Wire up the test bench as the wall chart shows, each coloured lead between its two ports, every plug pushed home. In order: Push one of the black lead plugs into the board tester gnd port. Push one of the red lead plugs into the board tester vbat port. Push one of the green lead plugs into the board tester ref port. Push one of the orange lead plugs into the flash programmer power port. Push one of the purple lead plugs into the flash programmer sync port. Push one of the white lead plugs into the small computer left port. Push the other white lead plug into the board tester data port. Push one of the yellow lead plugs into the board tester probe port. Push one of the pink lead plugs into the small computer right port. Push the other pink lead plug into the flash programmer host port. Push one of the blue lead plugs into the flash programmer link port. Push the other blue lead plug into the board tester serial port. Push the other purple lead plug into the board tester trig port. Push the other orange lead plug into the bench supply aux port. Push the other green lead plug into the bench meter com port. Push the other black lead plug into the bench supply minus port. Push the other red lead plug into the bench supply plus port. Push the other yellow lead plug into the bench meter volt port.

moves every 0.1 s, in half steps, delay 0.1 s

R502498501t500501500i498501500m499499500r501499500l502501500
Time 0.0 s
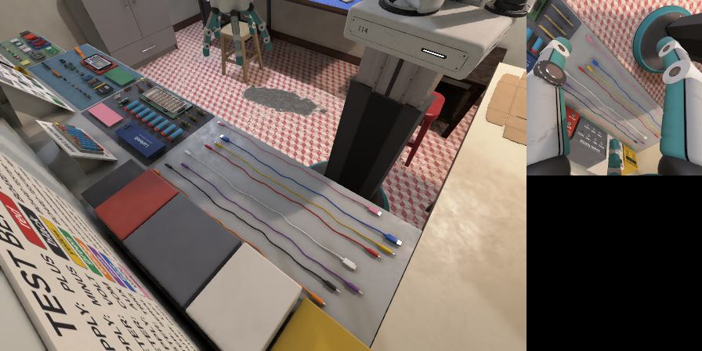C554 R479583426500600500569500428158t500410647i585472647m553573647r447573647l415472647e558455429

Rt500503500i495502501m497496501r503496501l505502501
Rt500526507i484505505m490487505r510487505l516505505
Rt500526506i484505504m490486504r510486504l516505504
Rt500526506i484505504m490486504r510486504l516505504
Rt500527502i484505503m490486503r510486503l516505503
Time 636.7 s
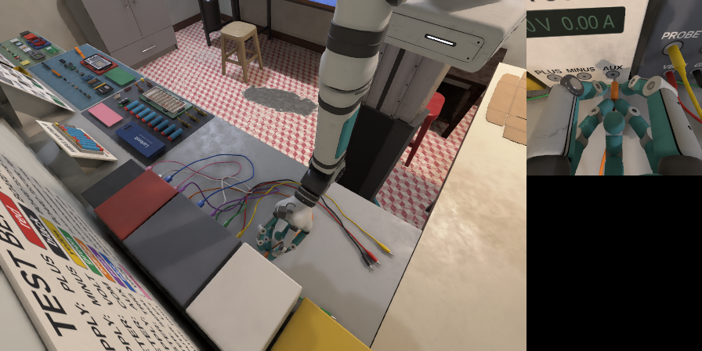C554 R500655306446561442490564576023t500471647i527491646m505506647r512483593l492497647e530516335

hold
hold
hold
R497498501
R496498499
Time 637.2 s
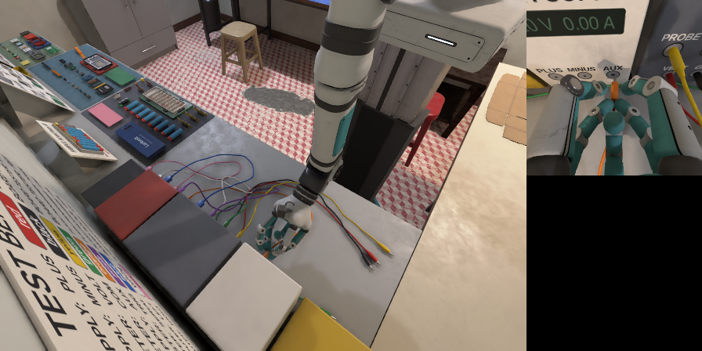C554 R500655306447561441489564576023t500471647i527491646m505506647r512483593l492497647e529515337

R497498497
R499500497
hold
hold
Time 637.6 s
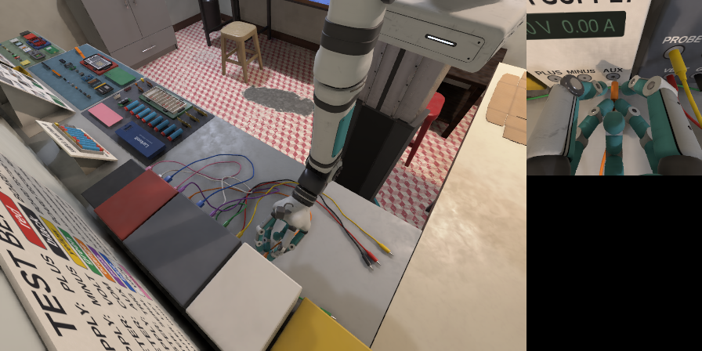C554 R499655305447561441489564576023t500471647i527491646m505506647r512483593l492497647e529515336

hold
R500496500
hold
R502496501
R502498501
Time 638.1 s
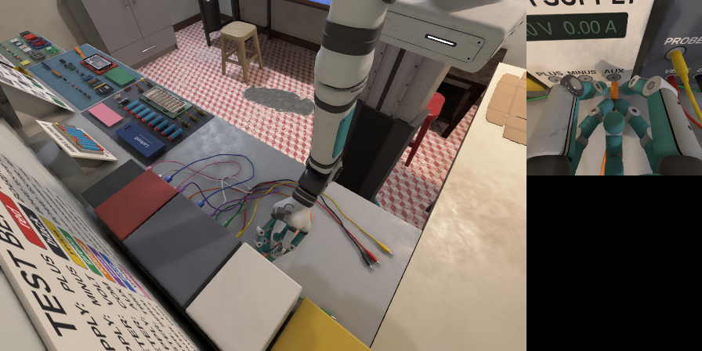C554 R499655304447561441489564576023t500471647i527491646m505506647r512483593l492497647e529515336

R502498501
hold
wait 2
R499498502
R498498499
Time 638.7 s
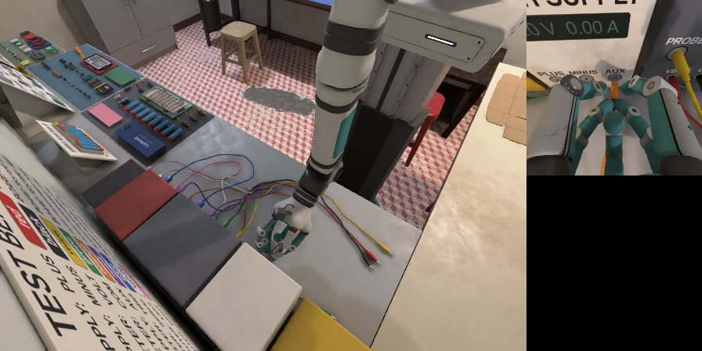C554 R500655304447561441489564576023t500471647i527491646m505506647r512483593l492497647e529515336

R496498499
R496498499m498499498
R496498499
Rm498498498
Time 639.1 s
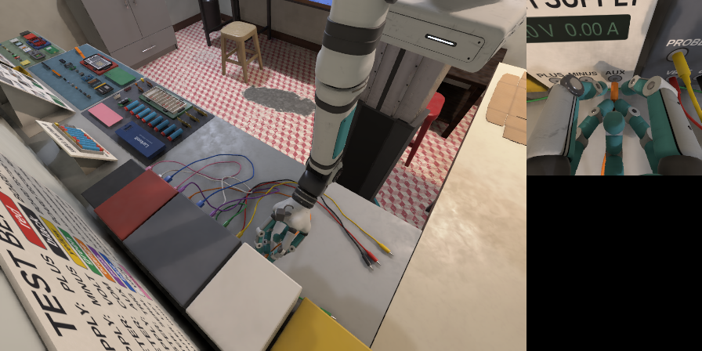C554 R499655304447561441489564576023t500471647i527491646m505507647r512483593l492498647e529515336

Rm497495497
Rm497494496l504501497
Rm497493496l506501497
R497498501l507501496
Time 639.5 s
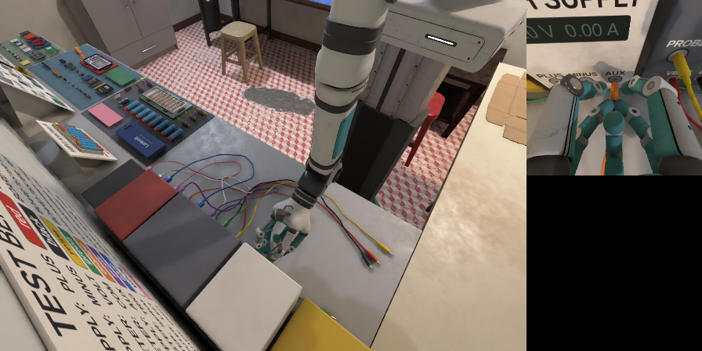C554 R499655303447561441489564576022t500471647i527491646m504506646r512483593l493497646e529515336

R494498500498494499500
R487496500498490499500l507502496
R486496497m496495497l506503496
R488494492499498502500
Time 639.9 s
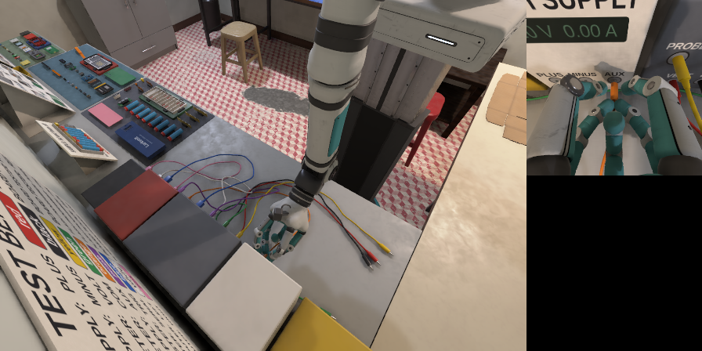C554 R498655304450561439486564575022t500471647i527491646m505506646r512483593l493497646e527515338

R489494488m498498499
R487492487m498497498l505501497
R486494487m500497499l506500497
R484494484l507498497
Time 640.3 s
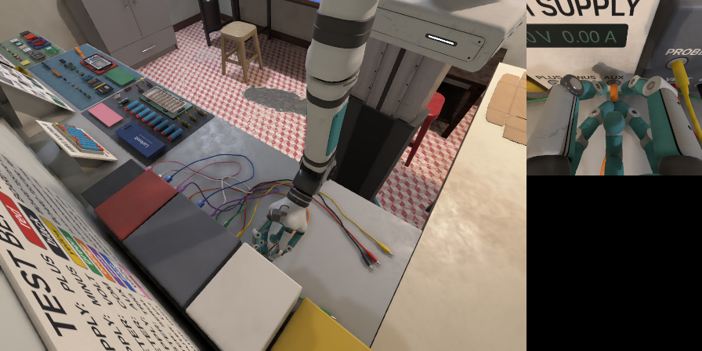C554 R497654303450561439486564576023t500471647i527491646m503509646r512483593l491500646e526514338

R486496485m501495499
R489500488
hold
R491500490
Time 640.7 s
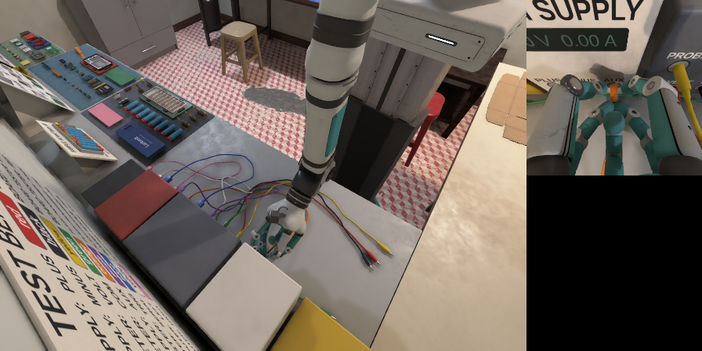C554 R497654302450561439486564576023t500471647i527491646m503508646r512483593l491500646e526514338

R493500496
R498500499
R501500504
R504500508l506500497
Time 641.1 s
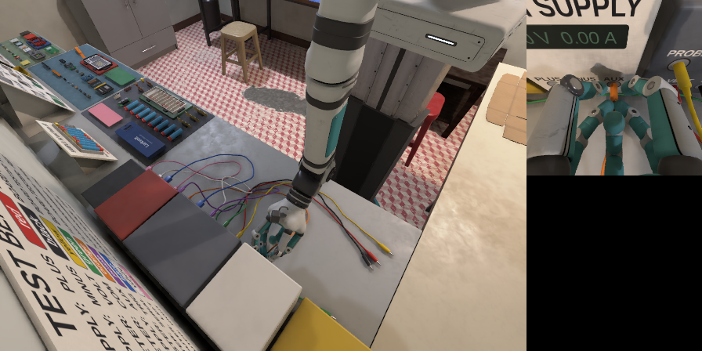C554 R497655302450561439486564575023t500471647i527491646m504507646r512483593l492498646e526515338

R504498508m499498499l504501498
Rm499498499l504500498
Rm499498499l504501498
hold
hold
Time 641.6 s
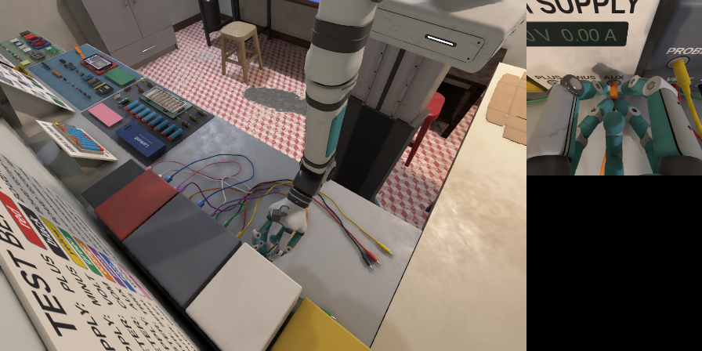C554 R497655303449560438485565575023t500471647i527491646m506505646r512483593l493496646e526515338

hold
Rm501504500l496501500
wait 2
Rl497500501
hold
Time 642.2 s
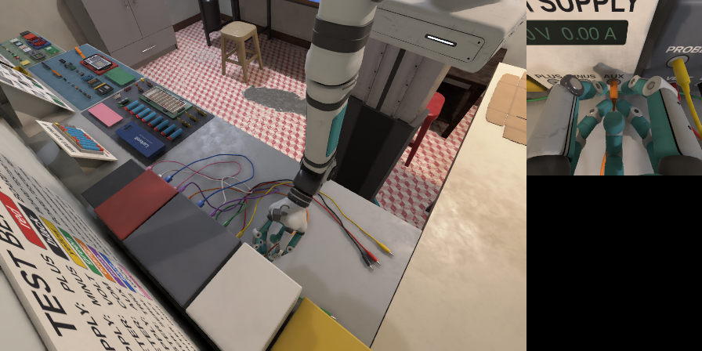C554 R497655303449560438486564575025t500471647i527491646m507509646r512483593l490497646e526515338

Rm500501500
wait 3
R502494505
R504490508
R511482512
R516476514
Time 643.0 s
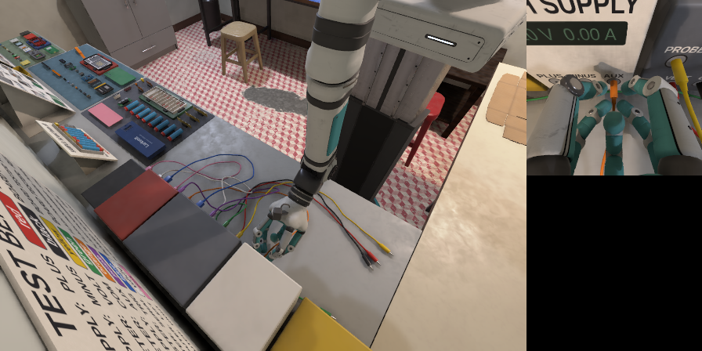C554 R498654304449560438486564575025t500471647i527491646m507510646r512483593l489496647e526515338

R526470517500498500500
R531468519500494500500
R537472515497490501500
R540482507497486501500
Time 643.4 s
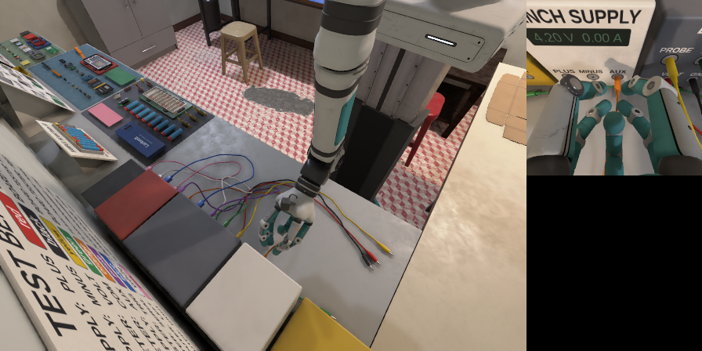C554 R503648307451561438484564575025t500471647i527491646m507510646r512483593l489496647e528509338

R539492497497478501500
R539500486497472501500
R535508478496468501500
R531514471496466501500
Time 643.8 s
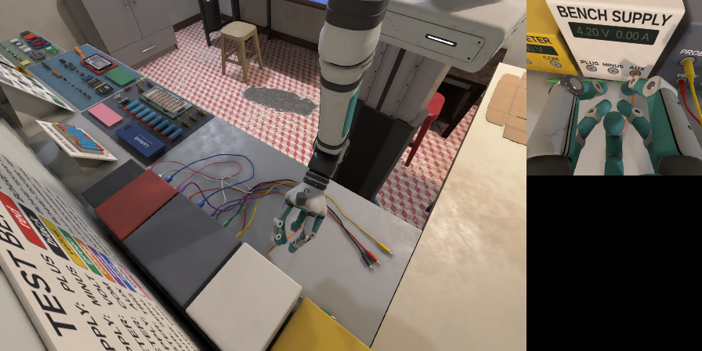C554 R512647306460559430473565571025t500471647i527491646m507510646r512483593l489496647e528509338

R529518470496464501500
R530516468496464501500
R529516470496466501500
R527514471496468501500
